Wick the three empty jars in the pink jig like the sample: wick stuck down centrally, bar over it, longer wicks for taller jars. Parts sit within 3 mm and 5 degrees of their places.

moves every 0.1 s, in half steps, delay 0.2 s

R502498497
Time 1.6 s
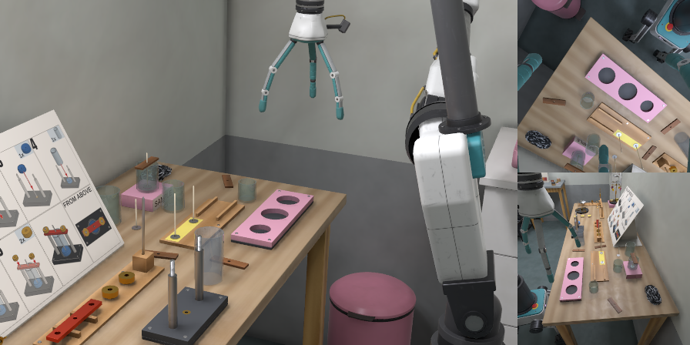C520 R524625694500600500476500403175t500404700i583548700m417548700e608560724

hold
R501500498e500500504
Re499492506
Re499484506
Re499478506
Re499472506
Re499468506
Re499462506
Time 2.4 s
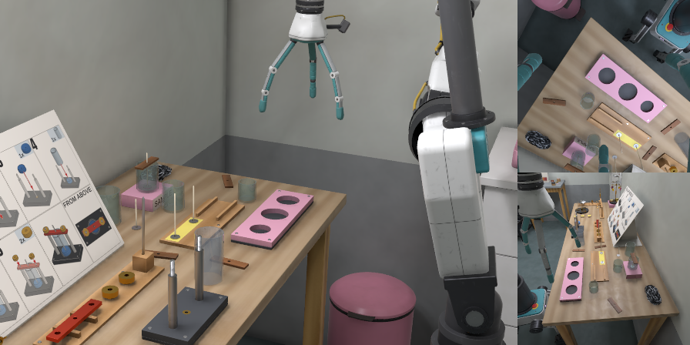C520 R524625694501600500476500403175t500404700i583548700m417548700e608555724

R502500497e499460506
Re497458505
Re496458507
Re496458507
Re496458507
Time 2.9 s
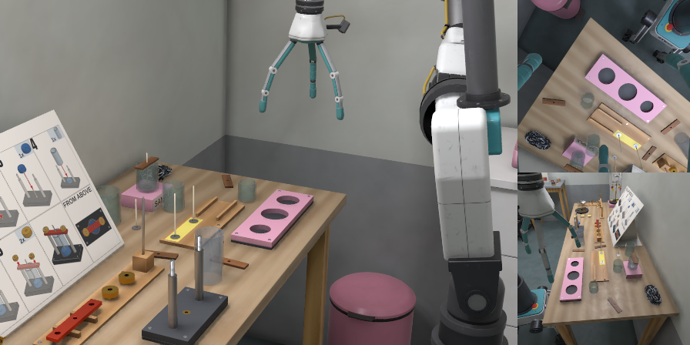C520 R524626694501600500476500403175t500404700i583548700m417548700e608545724

Re494460506
Re494464506
R502496497e496470507
Re496476507
Re498480508
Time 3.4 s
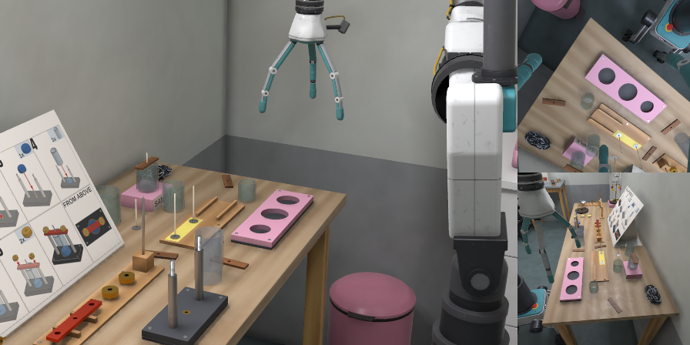C520 R524626694501600500476500403175t500404700i583548700m417548700e606536724

R501496498
R501496498
hold
hold
hold
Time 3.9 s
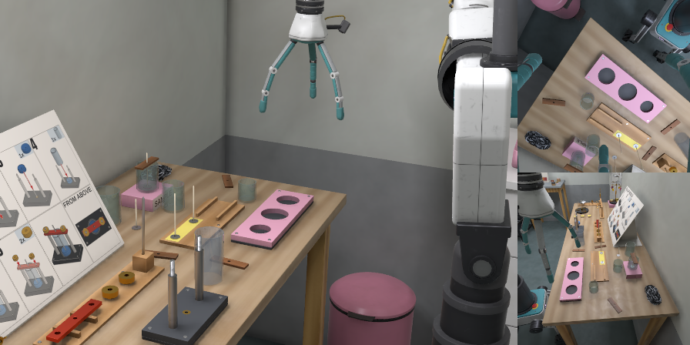C520 R524626694501600500476500403175t500404700i583548700m417548700e605532725

R492502498t500501500i499499500m501499500
R479512500t500507500i494497500m506497500
R457528504t500512500i490494500m510494500
R434542507t500511500i490495500m510495500
R416554511t500511500i491495500m509495500
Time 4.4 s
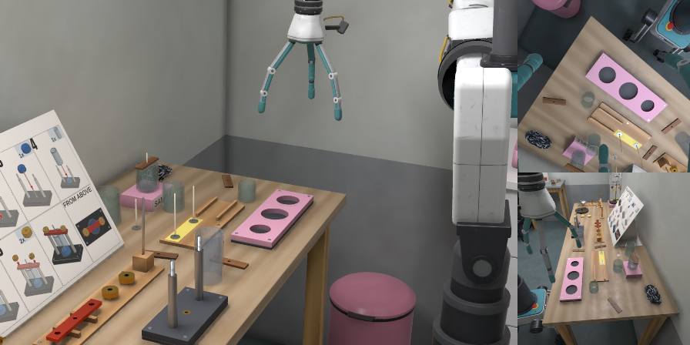C520 R522627694500600500476500403170t500409700i579546700m421546700e601532724

R404564513501500503500t500511500i490495500m509495500
R405574514t500511500i491494500m509494500
R414584512t500511500i491494500m509494500
R431590510t500511500i491494500m509494500
R449596506t500511500i490495500m510495500e423546507
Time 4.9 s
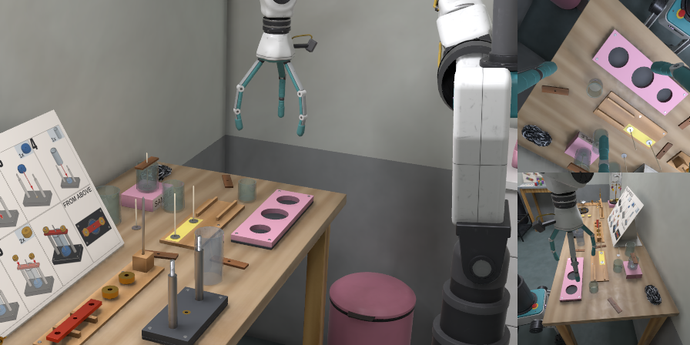C520 R504640697501600500476500403133t500427700i563537700m436537700e579533722

R466596504t500511500i490495500m510495500e441560520
R478590502t500511500i490495500m510495500e455564523
R490574501t500511500i490494500m510494500e469554519
R498550499t500511500i490494500m510494500
R500524496t500512500i490494500m510494500
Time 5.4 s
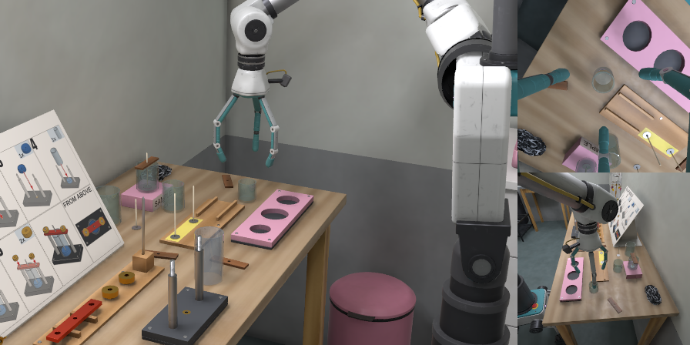C520 R494661699500600500476500403098t500446700i548528700m451528700e566543724

Rt500512500i490494500m510494500
R502500497t500511500i490494500m510494500
Rt500505500i496497500m504497500
Rt500503500i496497500m505497500
Rt500506499i493496499m507496499
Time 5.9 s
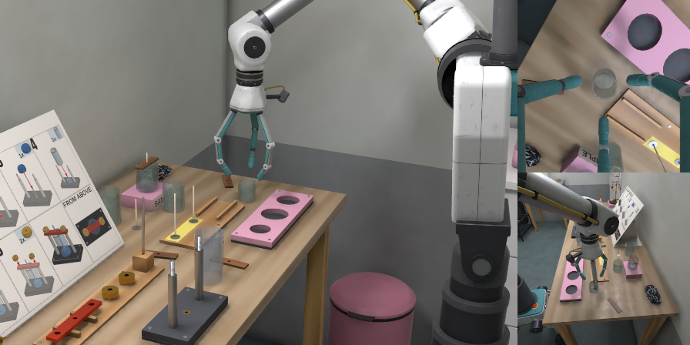C520 R494666699500600500476500403062t500464700i533519700m467519700e565545724

Rt500501500i498499500m502499500
hold
R502494497i502501500m498501500
hold
hold
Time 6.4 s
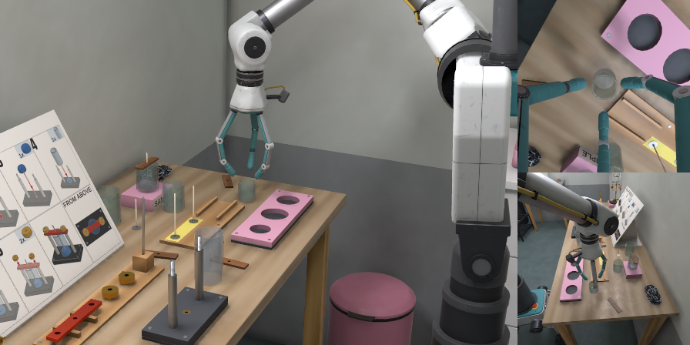C520 R494666699500600500476500403055t500466700i530517700m470517700e565545724

hold
hold
R502506497
R502514497
R502526497
R502530497
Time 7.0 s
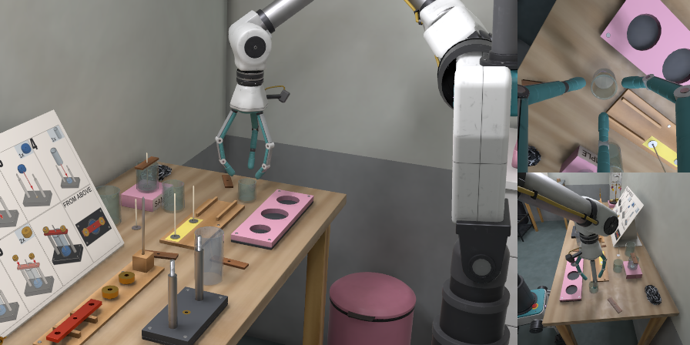C520 R494667698500600500476500403056t500466700i530517699m470517699e564545724

R504534497
R503532499
R503528499
R501524498
hold
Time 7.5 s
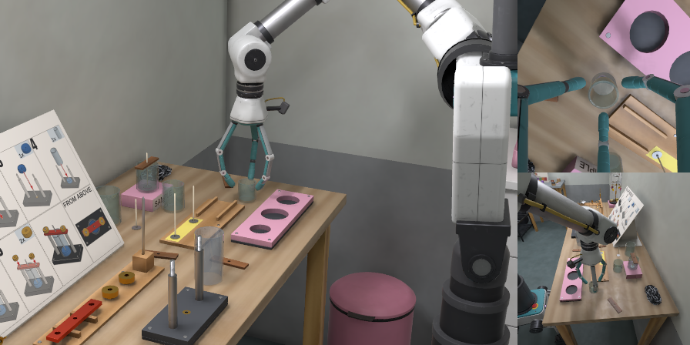C520 R494674698500600500476500403056t500466700i530517699m470517699e561548724

R501506498
hold
Rt500503500i498499500m502499500
Rt500506500i496498500m504498500
Ri496498500m504498500
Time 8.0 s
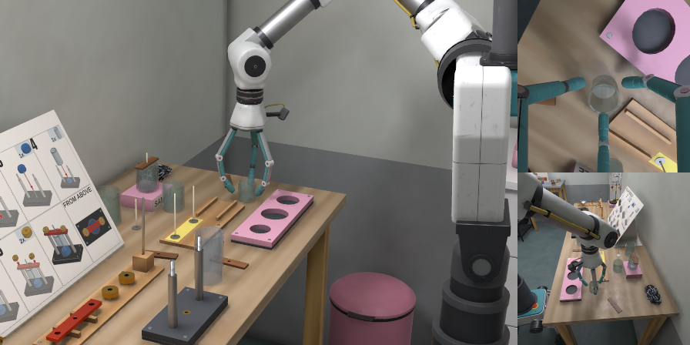C520 R494676699500600500476500403055t500466700i530517699m470517699e560548724

Rt500506500i496498500m504498500
Rt500506500i496498500m504498500
Rt500506500i496498500m504498500
Rt500506500i496498500m504498500
Rt500501500i500499500m504498500
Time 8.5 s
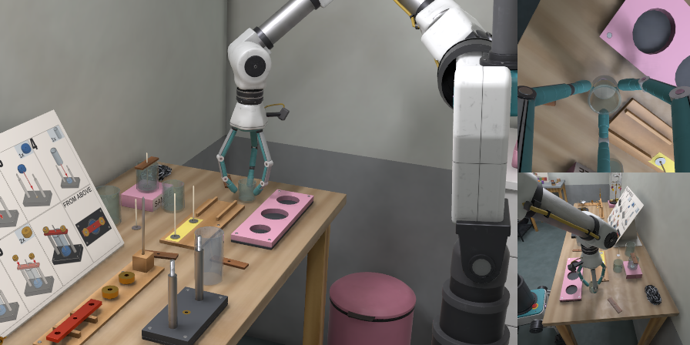C520 R494676699500600500476500403040t500476700i524514700m477514699e560549724

Rt500504499i496497499m504497499
Rt500508497i490494497m509494497
Rt500511496i486492496m511493496
Rt500508497i489494497m509494497
hold
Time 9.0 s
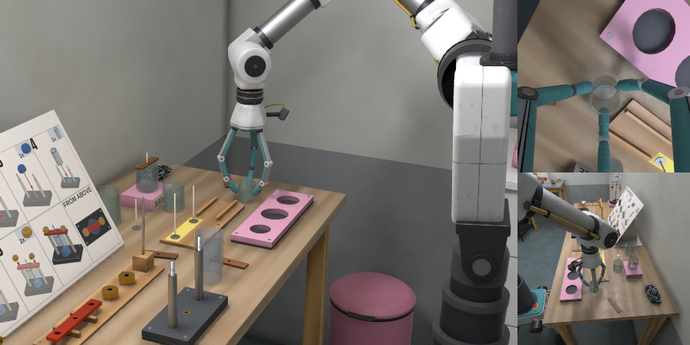C520 R494676699500600500476500403037t500478699i523514699m478513699e560549724

hold
R502486497m510494497
R503474490
R506458469502492501500
R509452443502484501500e506484494
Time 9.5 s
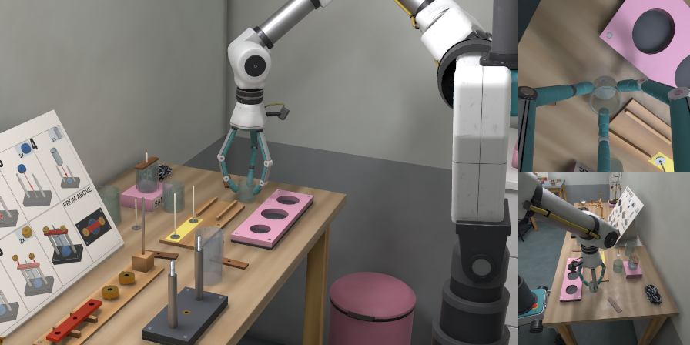C520 R494675698500600500476500403037t500478699i522514699m478513699e561548724

R512458413500474500500e496496495
R516470392500466500500e483504493
R519480380501462498500e471512491
R520484374501460498500e460514485
R521486372498462499500e458522486
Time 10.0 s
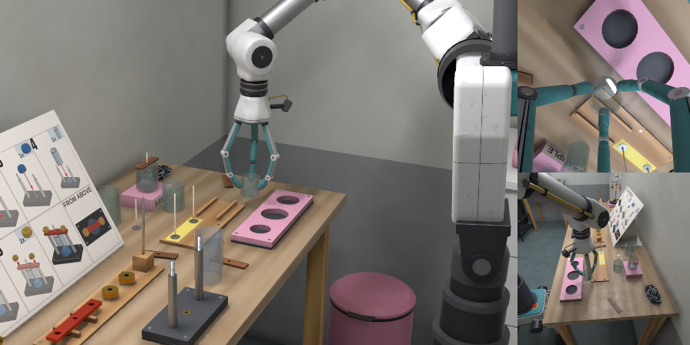C520 R496668681499600501494500400037t500478699i522514699m478513699e559545721

R519488375498462499500e452512476
R519494383500462500500e448512471
R517500395500466500500e448522474
R512512424500476500500e459528484
R509516455
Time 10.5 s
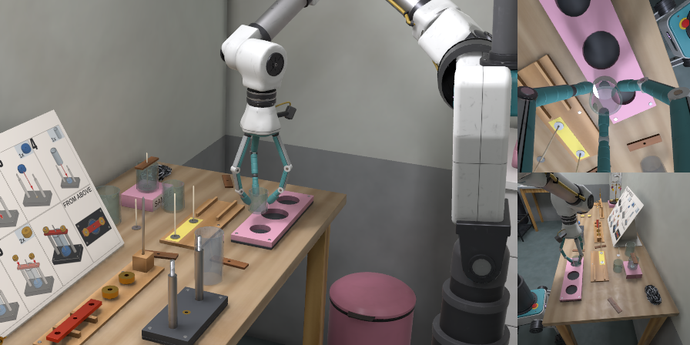C520 R500666656500600501523501403037t500478699i522514699m478513699e548547715

R503514481
hold
hold
R501498498
hold
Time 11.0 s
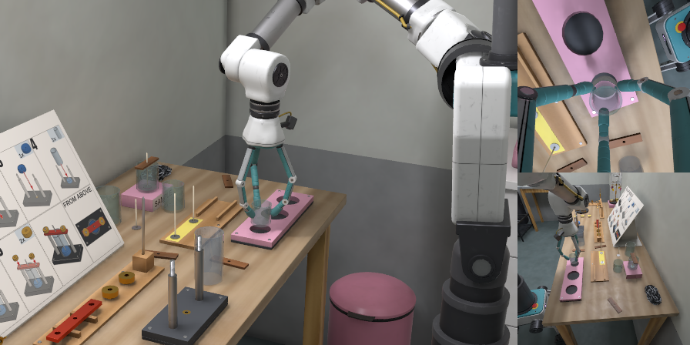C520 R501669650500600500528501404037t500478699i522514699m478513699e544550713

hold
R500504500496500500500t500506499m511495497
R501512503494500499500
R501520503
R502524501
R502524497
R500520496
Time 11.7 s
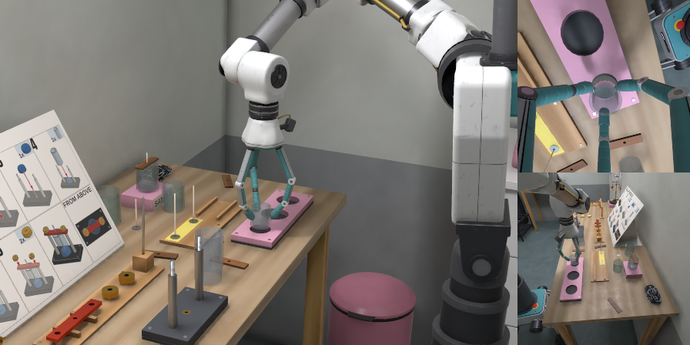C520 R501671651500600498528498404037t500477699i523513699m478513699e544553715

R501512498
R501506498
Rt500508498i489493496m511494496
Ri488493496m511493496
hold
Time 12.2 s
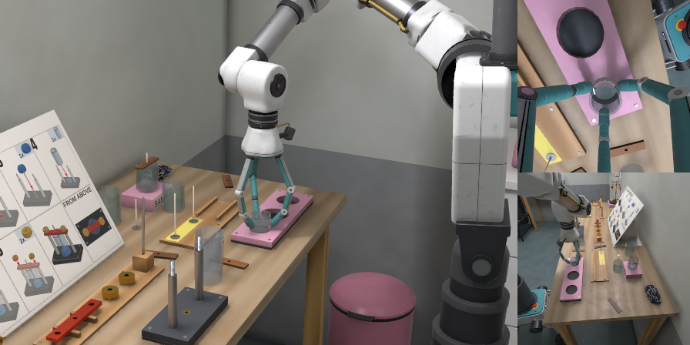C520 R501675651500600498528498404037t500477699i523513699m478513699e542554714

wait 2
Rt500506499i491495498m509495498
Rt500502499i497498499m503498499
Rt500499500i501500500m499500500
Rt500499500i501501500m499501500
Rt500498500i502501500m499501500
Rt500498500i502501500m498501500
Rt500494500i504502500m496502500
Ri502501500
Rt500496500m498501500
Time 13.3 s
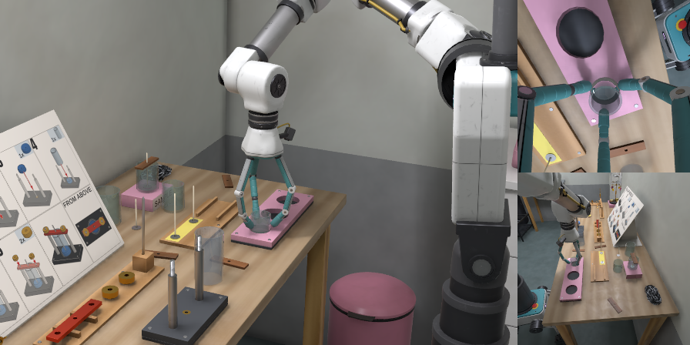C520 R501675651500600498528498404043t500474699i525515699m475514699e542554714

hold
Rt500499500
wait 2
R501486498
R501472498
R503448499e526484515
R508428502t500497500i503502500m497502500e538480521
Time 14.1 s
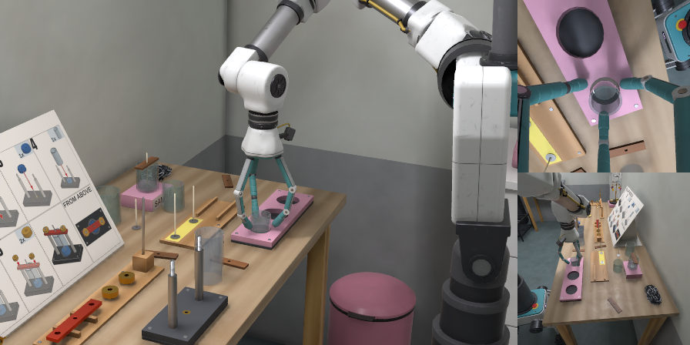C520 R501674651500600498528498404050t500469699i527516699m473516699e543553714

R522418519t500493500i506503500m494503500
R538422542500502500500i506503500
R556434563500504500500
R569448577503506499500
R576458586e626518570
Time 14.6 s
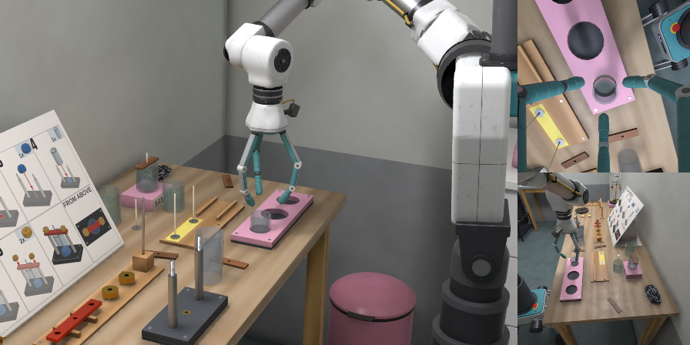C520 R505660655500600497527498404062t500462699i533519699m468519699e557548722

R577462588503504499500
R579464589503504499500
R579464589503506499500
R578464587503506499500
R578464587503506499500e640594541
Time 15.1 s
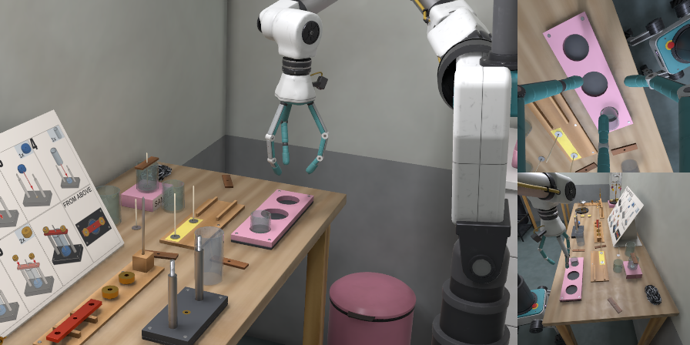C520 R520651675499600498524498403063t500462699i533519699m467519699e586554736

R572466581e624612532
R565470573504504497500
R548476554
R532484536
R518490517
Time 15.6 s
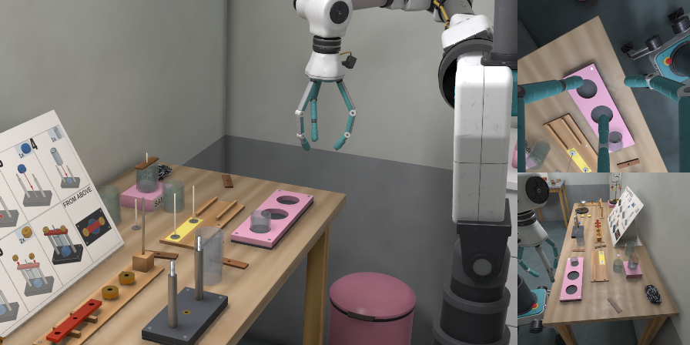C520 R536644692499600499520499402063t500462699i533519699m467519699e611575742

hold
hold
hold
hold
R501498498
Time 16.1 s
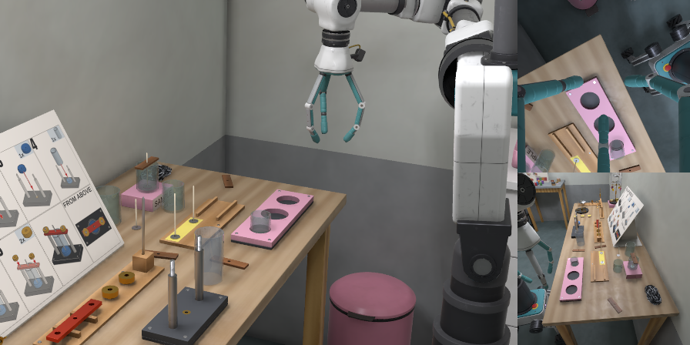C520 R539643696500600500520500402063t500462699i533519699m467519699e613578743

R499498502499502502500
R497500505499504502500
R496500511499508502500
R494502515498510503500
R492504518496512503500
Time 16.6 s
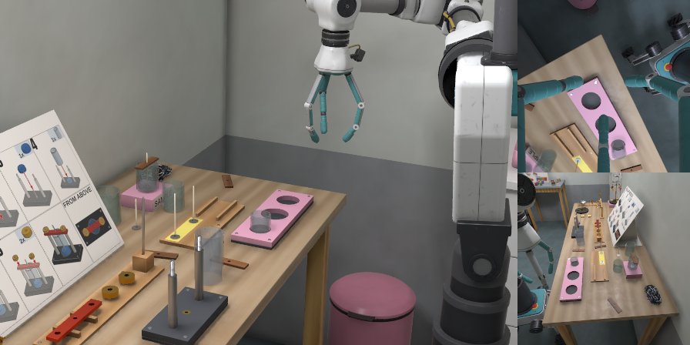C520 R538643697499600499518500402063t500462699i533519699m467519699e614580743

R490506522494512503500
R489508524494514503500
R487512527494516503500
R484514528491516504500e517550498
R480518528491516504500
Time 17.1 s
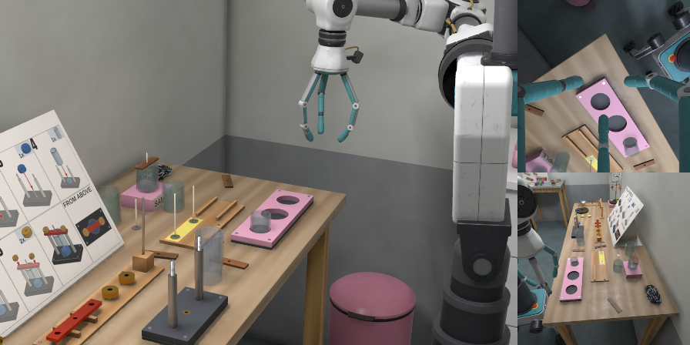C520 R536645702497600495508496400063t500462699i533519699m467519699e617586743

R477522524488516505500
R472524521489516503500
R468528517487514502500
R462532511487512502500
R456534505486510504500
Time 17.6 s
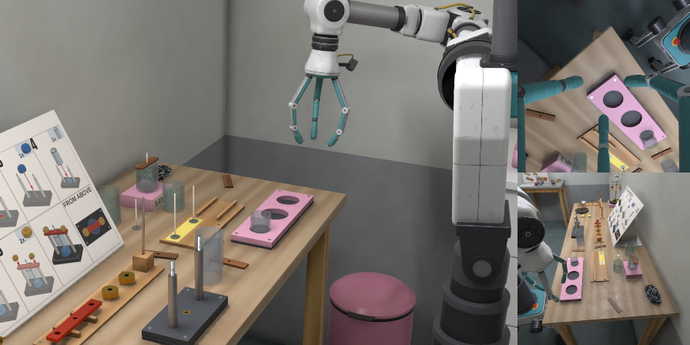C520 R530650707494599487497487401063t500462699i533519699m467519699e618591743

R451534498487508502500
R443534491487506502500
R436534483488504500500
R431532476490502501500
R428526469493498501500
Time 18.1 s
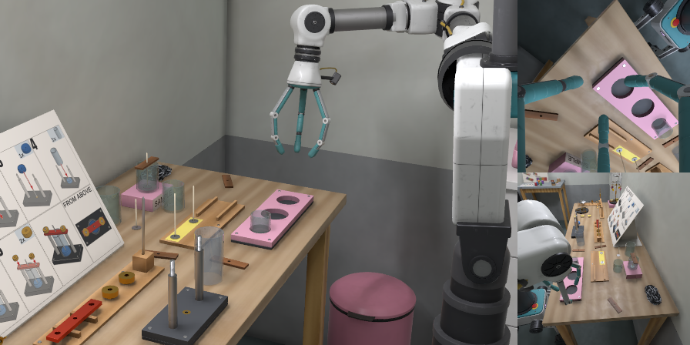C520 R519658707493597478491477403063t500462699i533519699m467519699e611580743

R425522463494496499500
R422516459497492498500
R421512456498492499500
R421506454503490499500
R422500455505490498500
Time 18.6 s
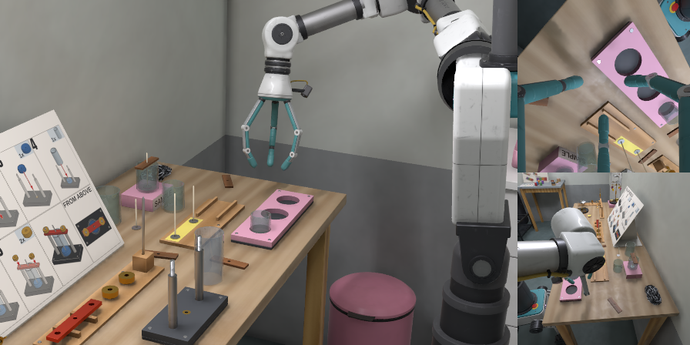C520 R503663699495596474494473404063t500462699i533519699m467519699e588565740

R424494456509488500500
R429490458512488500500
R435486461513488501500
R439482466514490499500
R443480471516492500500
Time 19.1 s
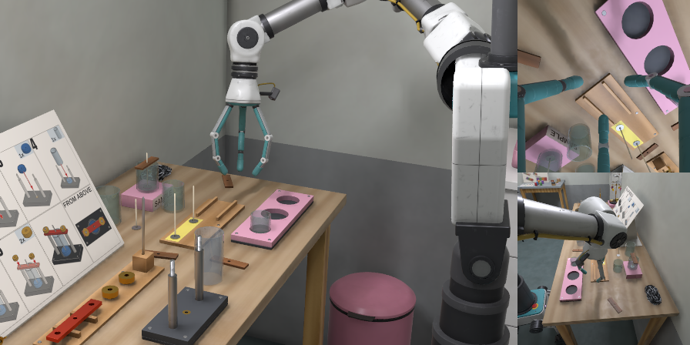C520 R487663691499598480502480402063t500462699i533519699m467519699e567557731

R449476476516492500500
R454476479516492500500
R461476483516494500500
R466476488515496502500
R471478491513496501500
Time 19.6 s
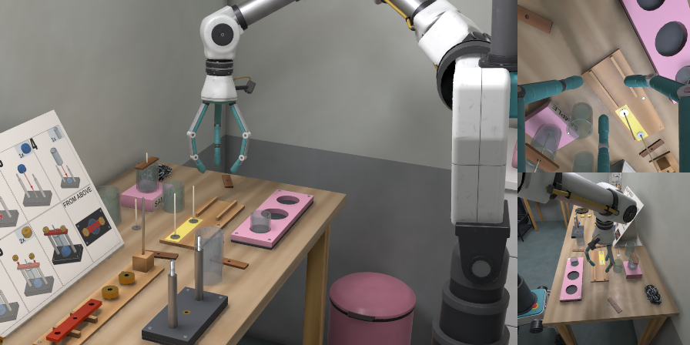C520 R476659687501600491508491401063t500462699i533519699m467519699e553550721

R477480492511496501500
R483484493509496500500
R489488496506498501500
R495492497504500500500
hold
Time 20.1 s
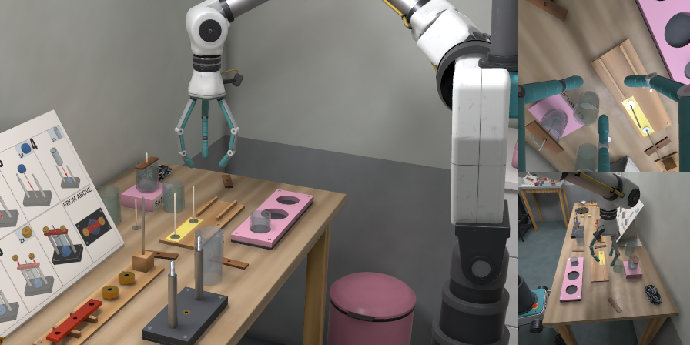C520 R470655686500600499511499401063t500462699i533519699m467519699e548547715

hold
hold
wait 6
R503496499 B500501500
R503496502 B501503500
R507496504 B501504500
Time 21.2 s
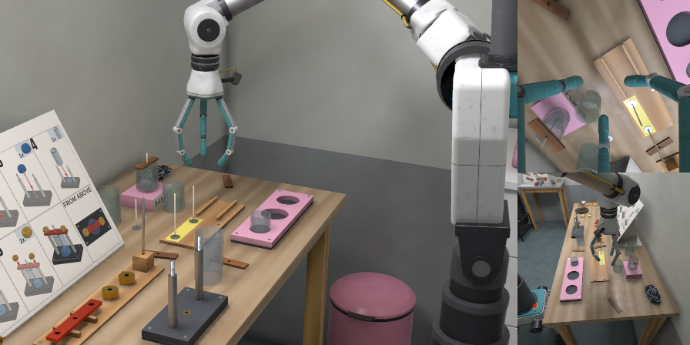C520 R470655686500600500510500401063t500462699i533519699m467519699e548546714

R507498504 B502504500
R508498507 B502505500
R508498511 B502505500
R509498512 B502506500
R511496513 B502507500
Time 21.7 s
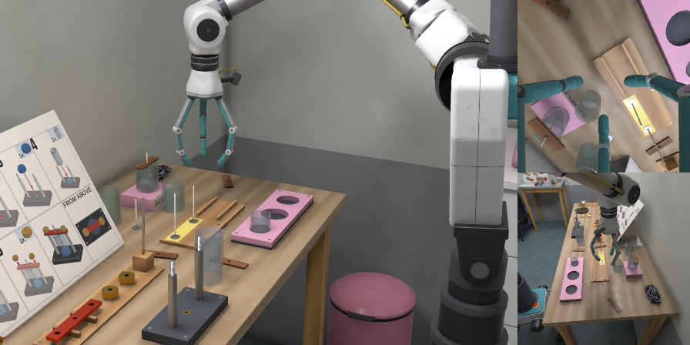C520 R470655686500600500510500401063t500462699i533519699m467519699e547546713

R513496514 B503508500
R515496515 B503509500
R515496518 B503509500
R516498520 B503510500
R518498521 B504511500
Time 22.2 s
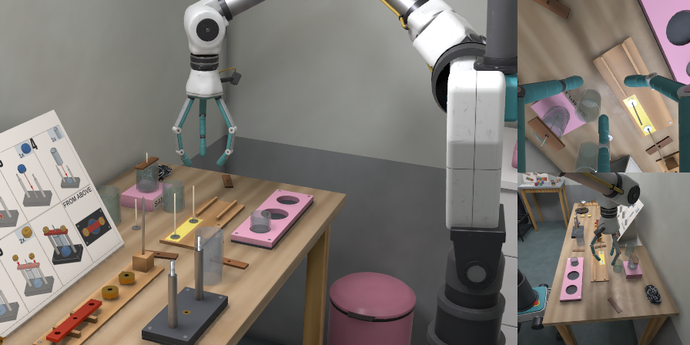C520 R470655686500600500510500401063t500462699i533519699m467519699e548546711

R517498523 B504512500
R517498523 B504512500
R519496524 B504512500
R521498528 B504513500
R521498528 B504513500
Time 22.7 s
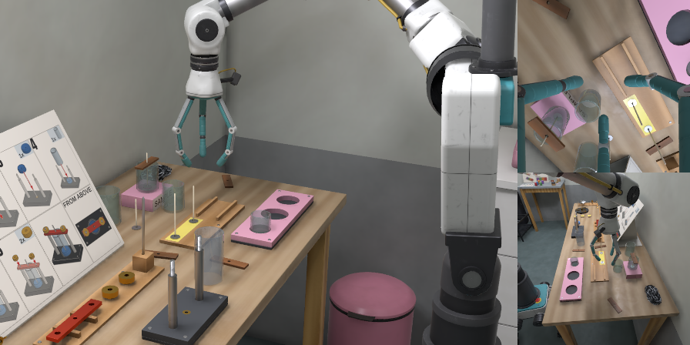C520 R470655686500600500510500401063t500462699i533519699m467519699e549546709

R523498529 B505514500
R523496529 B505515500
R522496530e529514523 B505515500
R522496530e528520524 B505515500
R524498531e529516523 B505516500
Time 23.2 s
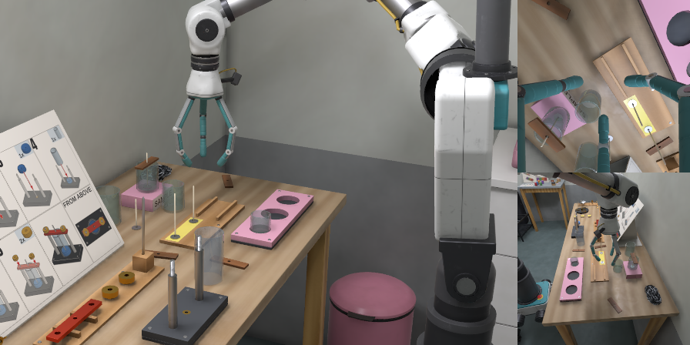C520 R470655686500600500510500401063t500462699i533519699m467519699e550547706

R524500534e530514521 B505516500
R525496532 B506516500
R526496535 B506516500
R525498537 B506517500
R526498535 B505517500
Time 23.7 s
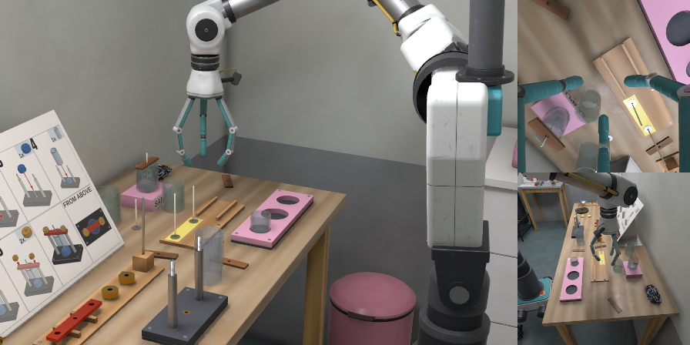C520 R470655686500600500510500401063t500462699i533519699m467519699e552549703

R527496533 B505517500
R527496533 B506517500
R526498535 B506517500
R524498536 B506517500
R525498537 B505517500
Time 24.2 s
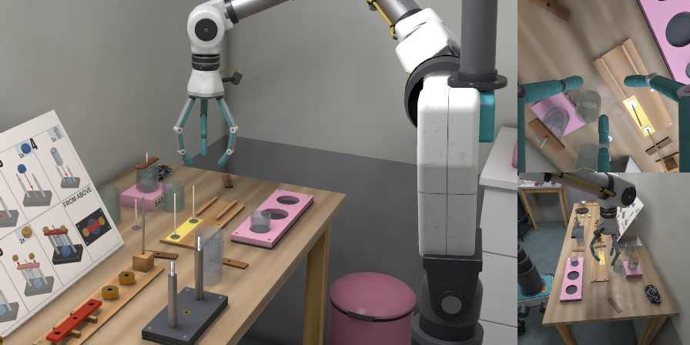C520 R470655686500600499510499401063t500462699i533519699m467519699e554551698

R526496535 B506517500
R526496535 B506517500
R524496534 B506517500
R524498534e528522516 B505516500
R525498532 B505516500
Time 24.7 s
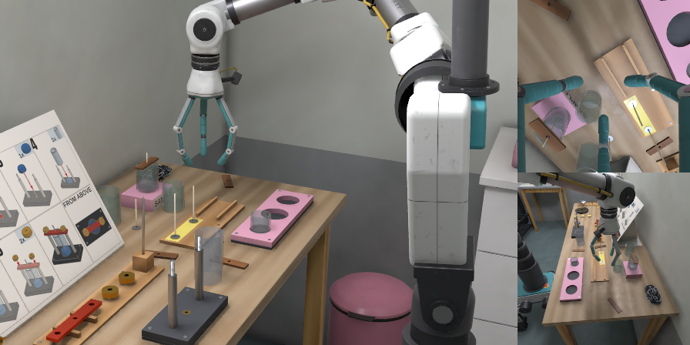C520 R470655686500600499510499401063t500462699i533519699m467519699e555553693

R525498532 B505515500
R524498531 B505515500
R522496530 B505515500
R522496530 B505515500
R523496529 B505514500
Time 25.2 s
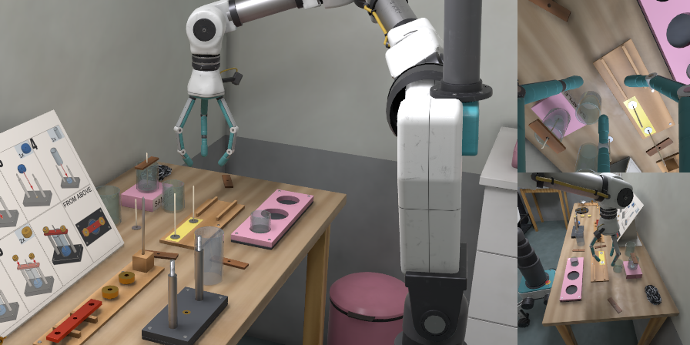C520 R471655687500600499510499401063t500462699i533519699m467519699e556556688

R521496528 B505514500
R521498528 B504513500
R519498527 B504513500
R519498524 B504512500
R519498524 B504511500
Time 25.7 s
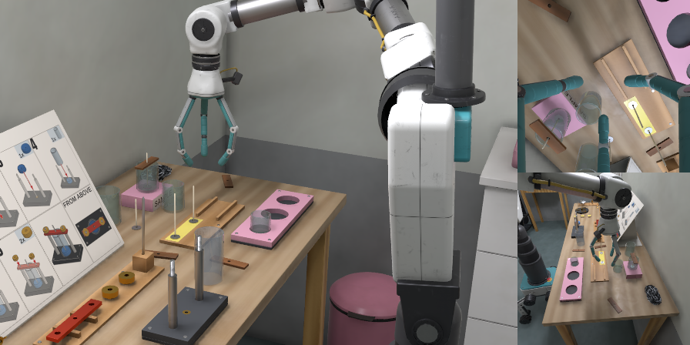C520 R471655687500600500510500401063t500462699i533519699m467519699e557559683

R516496520 B504510500
R516496520 B503510500
R515496518 B503510500
R515498518 B503509501
R515496515 B503508500
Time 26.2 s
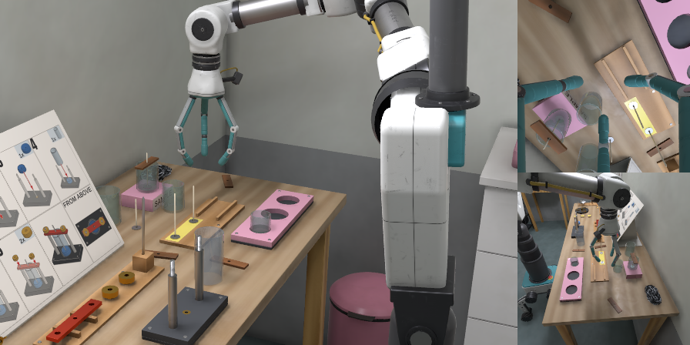C520 R471655687500600499510499401063t500462699i533519699m467519699e557560679

R513498514 B502507500
R511496513 B502506500
R510496510 B502505500
R509498509 B502505500
R508498507 B501504500
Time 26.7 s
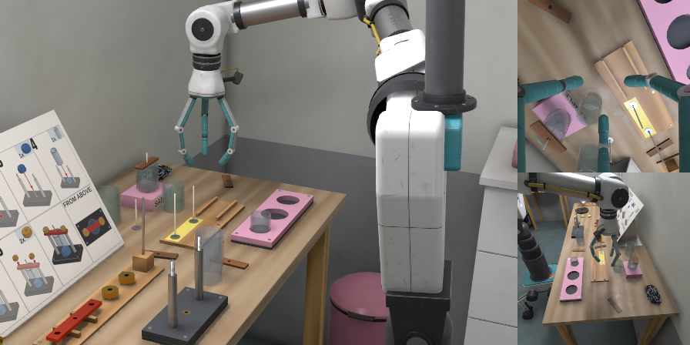C520 R471655687500600500510500401063t500462699i533519699m467519699e558562676

R507496504 B501503500
B501502500
R504498500
R503498499
hold
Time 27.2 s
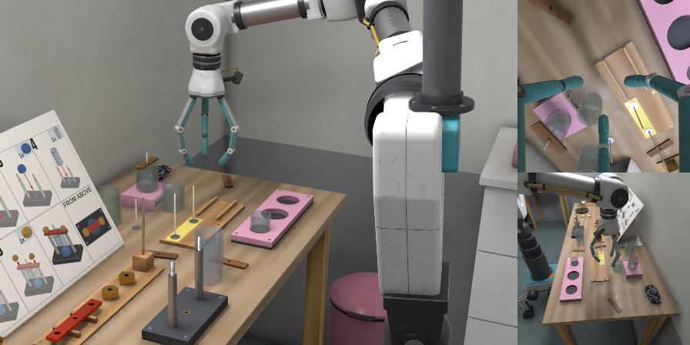C520 R471655687500600500510500401063t500462699i533519699m467519699e558562675

hold
hold
R493500496
R482504492
R458512486
R437518481
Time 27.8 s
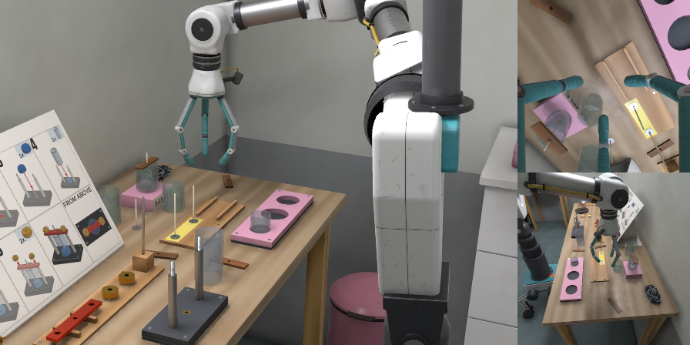C520 R470655688500600500510500401063t500462699i533519699m467519699e556562675

R421526477
R421530477
R440530480
R464524487
R486514492
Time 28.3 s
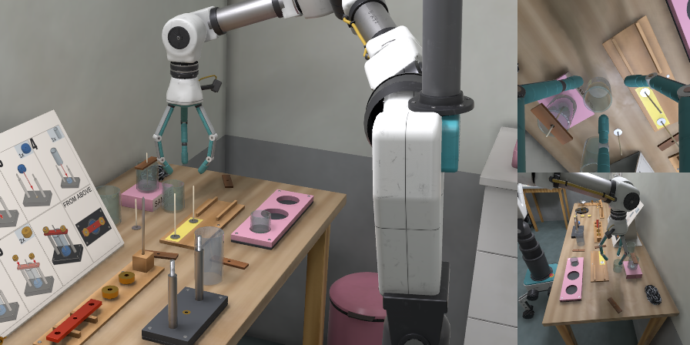C520 R456661684501600500510500401063t500462699i533519699m467519699e539559671

R497504496
hold
hold
hold
hold
hold
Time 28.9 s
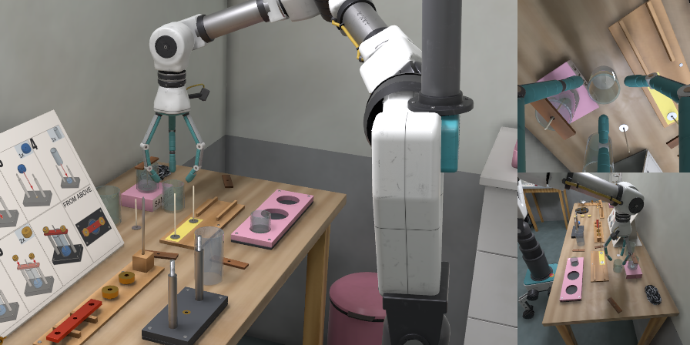C520 R453664683500600500510500401063t500462699i533519699m467519699e537559671

R503496499
hold
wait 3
R502508497
R502518497
R502530497
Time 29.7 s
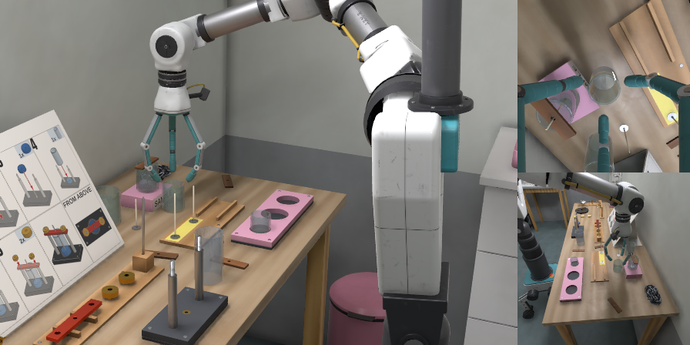C520 R453664683500600500510500401063t500462699i533519699m467519699e537559671

R502534497
R502534497
R502530497
R502518497
hold
